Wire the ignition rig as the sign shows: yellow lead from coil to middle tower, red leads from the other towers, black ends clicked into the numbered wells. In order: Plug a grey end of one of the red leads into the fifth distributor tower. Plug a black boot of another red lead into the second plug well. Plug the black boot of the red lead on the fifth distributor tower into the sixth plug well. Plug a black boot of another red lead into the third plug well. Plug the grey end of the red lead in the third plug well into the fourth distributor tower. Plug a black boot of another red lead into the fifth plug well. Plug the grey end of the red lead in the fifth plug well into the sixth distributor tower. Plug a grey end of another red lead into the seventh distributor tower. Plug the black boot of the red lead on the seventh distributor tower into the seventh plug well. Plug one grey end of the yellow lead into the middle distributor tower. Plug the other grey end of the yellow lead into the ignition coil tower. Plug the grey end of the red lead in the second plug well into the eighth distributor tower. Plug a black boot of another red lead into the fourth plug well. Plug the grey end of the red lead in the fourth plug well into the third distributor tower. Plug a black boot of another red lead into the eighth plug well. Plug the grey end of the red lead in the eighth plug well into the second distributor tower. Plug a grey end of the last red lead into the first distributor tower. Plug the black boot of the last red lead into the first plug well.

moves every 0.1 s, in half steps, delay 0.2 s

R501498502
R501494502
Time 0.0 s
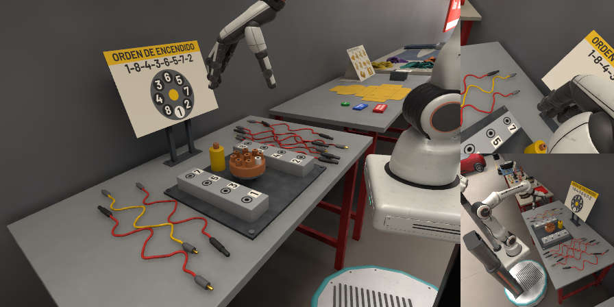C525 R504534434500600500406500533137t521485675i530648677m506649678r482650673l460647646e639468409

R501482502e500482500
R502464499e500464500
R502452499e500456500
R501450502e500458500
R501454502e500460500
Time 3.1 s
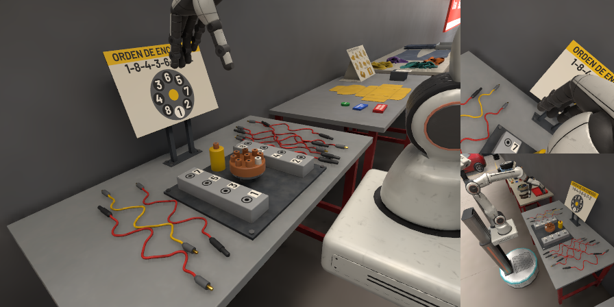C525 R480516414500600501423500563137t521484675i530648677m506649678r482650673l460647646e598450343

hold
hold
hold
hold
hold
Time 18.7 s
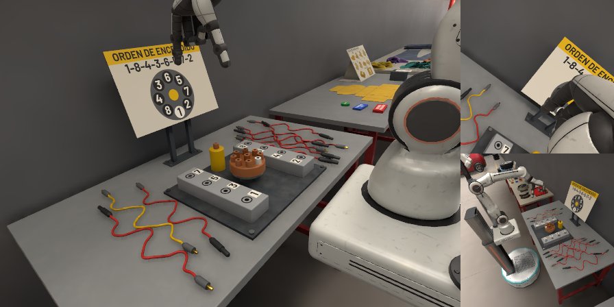C525 R479516429500600501423500564100t521484675i522648676m508562605r486557594l470556585e597450360

hold
hold
hold
hold
hold
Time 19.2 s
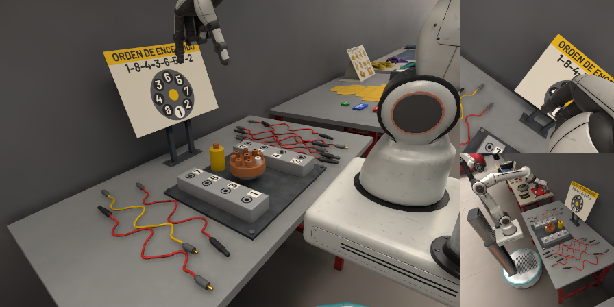C525 R479516433500600500423500564100t521484675i522648676m508562605r486557594l470556585e597450362

hold
hold
hold
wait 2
R512514527500506503500t500503501i500490502
R523532554498514504500t500508501i500485502
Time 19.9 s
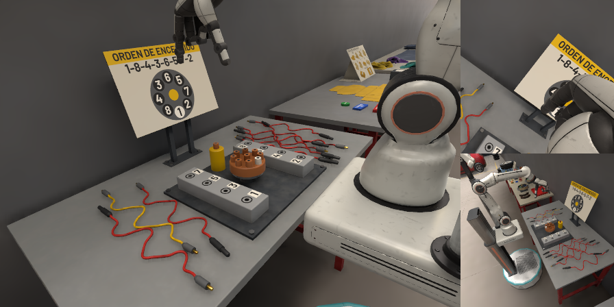C525 R479516433500600500423500564100t521484675i522648676m508562605r486557594l470556585e597450362

R527546582497522505500t500511501i500483501
R527550600500526506500t500511500i500487500
R530552609500530506500t500512500i500488500
R528552610498534504500t500513500i500486500
R528552610498536504500t500513500i500487499
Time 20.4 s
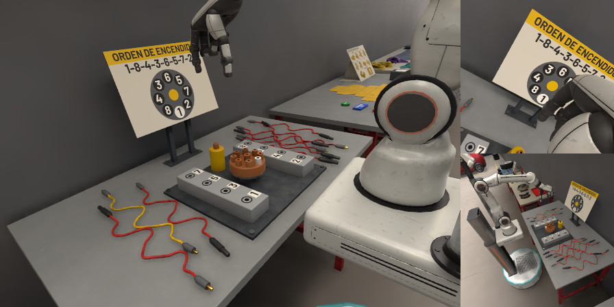C525 R485528455495600498438499578073t522499676i522626678m508562605r486557594l470556585e589449365

R525552610500538506500t500512500i500488492
R527552609501540504500t500512500i501488483
R527550609503540503500t500510497i502488481
R525550607504540505500t500510492i502490488
R524552608504540505500t500510483i501490495
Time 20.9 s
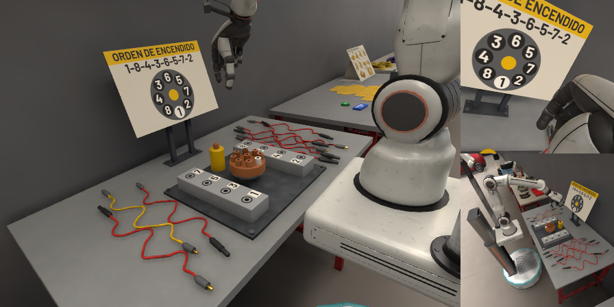C525 R492543485490599497469500595042t522519676i523602661m508562605r486557594l470556585e575449380

R525550607505540506500t500508485i500498499
R525550607508538509500t501509486i500496499
R525552607509538511500t502511494
R527552606508538512500t500503501
R526552604509536513500t500508500i502489496m500500497r500501497l500500497
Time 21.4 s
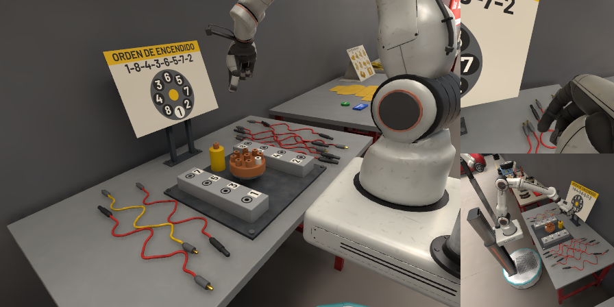C525 R498558515482598503506498600022t523535656i524594656m509561605r486557594l470556585e564455400

R526552604512534514500t500498498i500499500m500500501r500500499l501500500
R524552603512532514500t502504497
R524554603510530515500r500500502l500500501
R526558604510530518500r500500501
R523558601510530518500t500501500
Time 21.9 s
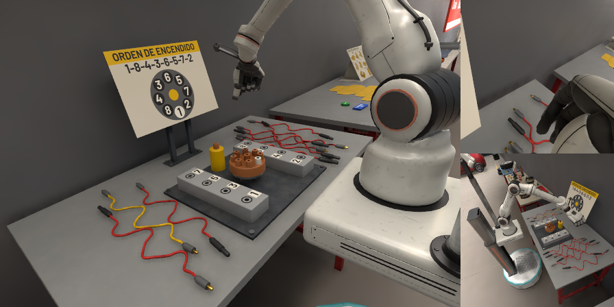C525 R504574545472595515536496593016t524540655i524592656m509561606r486557593l470556585e557468421

R523560598510528515500
R522566597509528513500
R517574591506526513500
R512580582505524512500
R502578558505518506500
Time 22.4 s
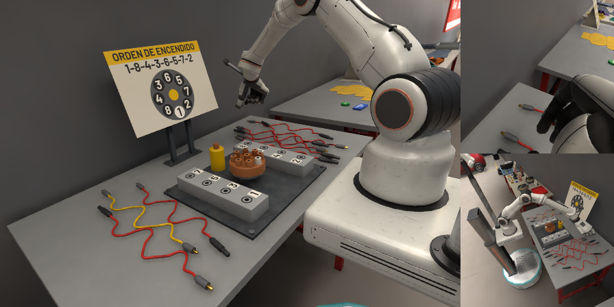C525 R509592573464589527559499581015t524541655i524593656m509561606r486557594l469556584e553490441

R493570535504510502500
R487552516
R488534508
R493516504
hold
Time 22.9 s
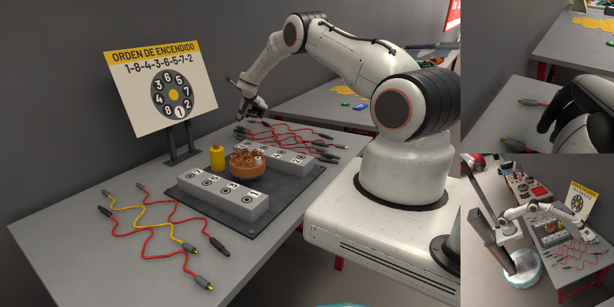C525 R508611582464588531565500576015t524541655i524593656m509561606r486557594l469556584e550509449

hold
hold
hold
hold
R499496496
R499494496
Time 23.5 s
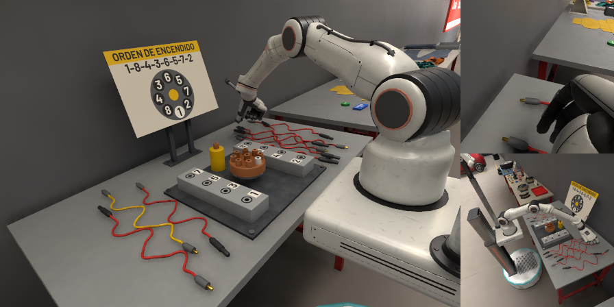C525 R508611583464588531565500576015t524541655i524593656m509561606r486557594l469556584e550510449

hold
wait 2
R499498496
R498498491 B500498500
R495496488 B500494500
R491496487 B500491500
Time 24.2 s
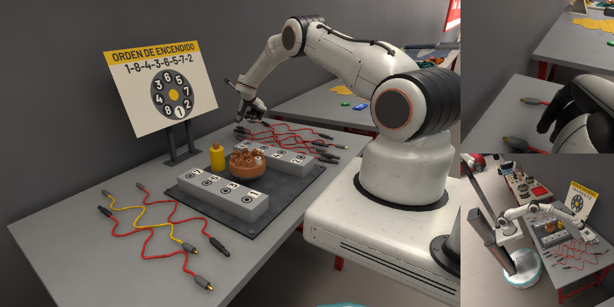C525 R508610582464588531565500576015t524541655i524593656m509561606r486557594l469556584e549509449

R489498483 B501489500
R486498478 B501488500
R485498476 B501487500
R484498475 B500486500
R482498476 B500486500
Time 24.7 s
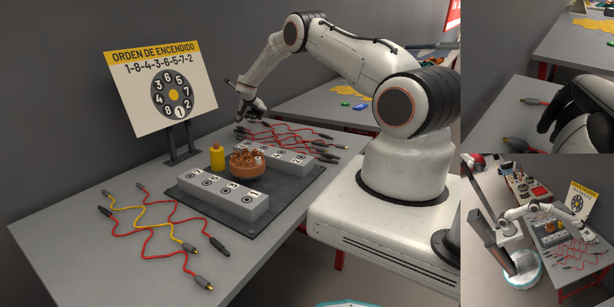C525 R508610582464588532565500576015t524541655i524593656m509561606r486557594l469556584e551506452

R485498476 B501486500
R486498478 B501487500
R486498480 B501489500
R490498482 B500491500
R494496490 B500493500
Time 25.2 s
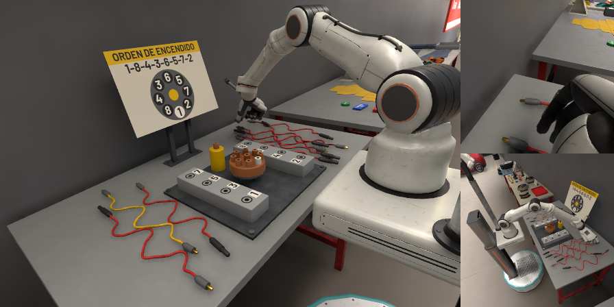C525 R508610582464588532565500576015t524541655i524593656m509561606r486557594l469556584e554503455

R496498493
hold
hold
hold
hold
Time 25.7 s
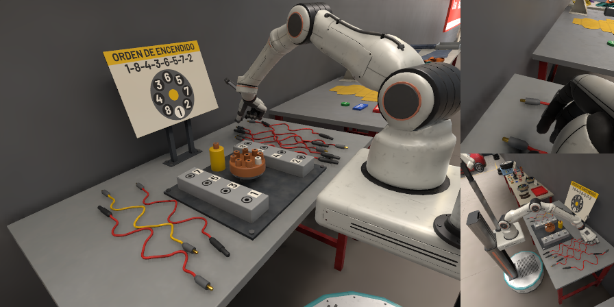C525 R508610582464588531565500576015t524541655i524593656m509561606r486557594l469556584e554502456

R500510513497500497500
R499522527494498492500
R499528533492498491500
R500526534492498491500
R500526531492498491500
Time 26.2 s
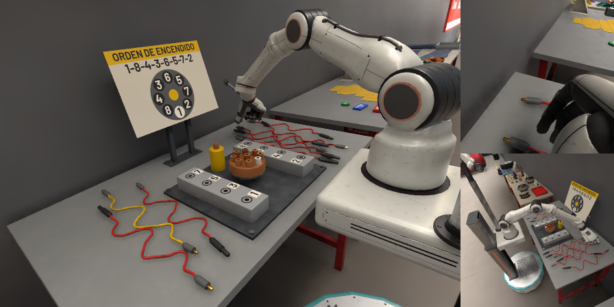C525 R508615587468591527565500576015t524541655i524593656m509561606r486557594l469556584e553511459

R499526530495498491500
R496528520
R494528508500500500500
R494516502
R497508503
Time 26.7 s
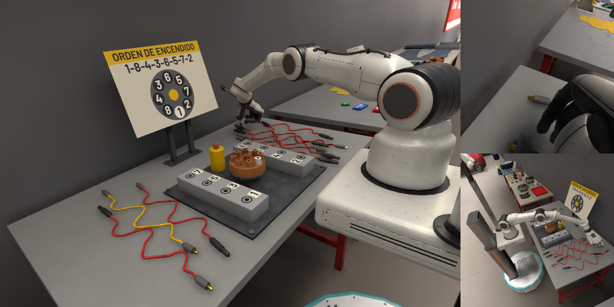C525 R507623593473594522564500577015t524541655i524593656m509561606r486557594l469556584e552532463

R505504509
R513506512
R516512515
R514518514
R511518507
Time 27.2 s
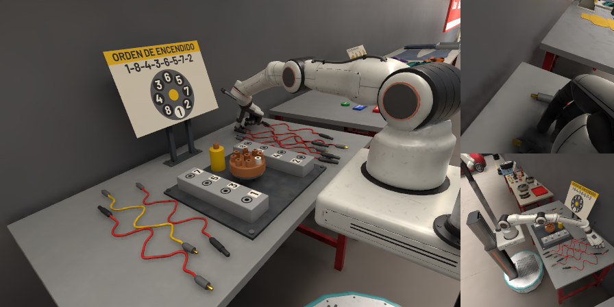C525 R508625596472593522564501577016t525540655i524593656m509561606r486557594l469556584e553541463

Rt497500500
hold
hold
hold
Rt500504501i500497501
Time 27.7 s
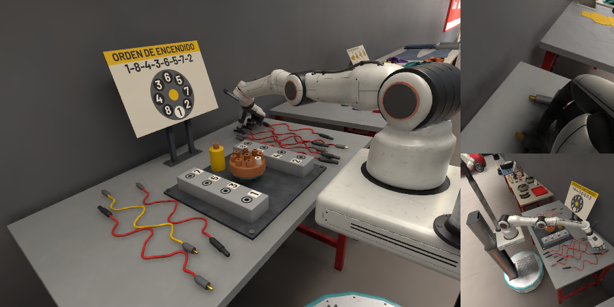C525 R510627598472593522564501577015t524541654i525592656m509561606r486557594l469556584e554548463

R502504496i500496501
R502502496
Rt500502500i500496500
Rt500502500i501495500
R502500496t500502500
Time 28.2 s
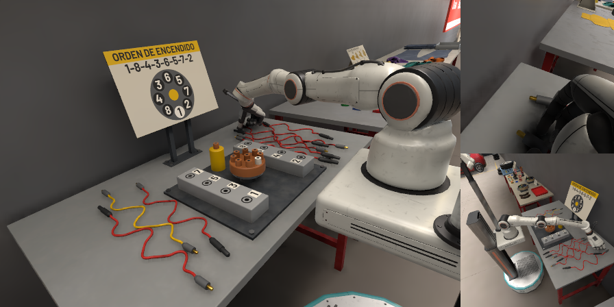C525 R510627598472593522564500577009t524545655i525589656m509561606r486557594l469556584e554546463

Rt500503500i501496500
Ri500495500
Rt500503500
R503502497t501506497i501493497m500501498r500500499l501500499
Rt502517491i503484490m500500496r500500496l501500496
